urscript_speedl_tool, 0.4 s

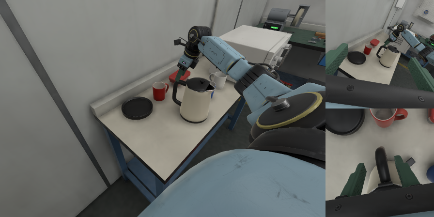R 87 389 670, -28 95 16, 48 0 88, 53. L -294 116 120, 38 11 92, 92 -17 -36, 110. Camera 606, 0 67 74, 100 0 0

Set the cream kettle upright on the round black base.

speedl(in_tool([-0.001, 0.001, 0.022, 0.00, 0.00, 0.00]), a=5) # right
rq_move(132) # right
speedl(in_tool([0.000, 0.000, 0.000, 0.00, 0.00, 0.00]), a=5) # left
rq_move(0) # left
